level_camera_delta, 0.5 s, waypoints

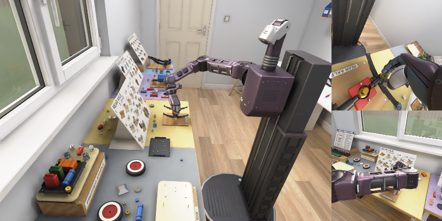R 85 642 1083, 0 100 0, 37 0 -93, 13, tips 13 26 104, 20 51 105, 6 51 105, -8 34 51, -17 33 46. Base. Camera 734, 2 50 86, 100 -3 0

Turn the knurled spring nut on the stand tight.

R501500500500568501487t502517494i498492497m499492497r500500497l500501498 B500500500
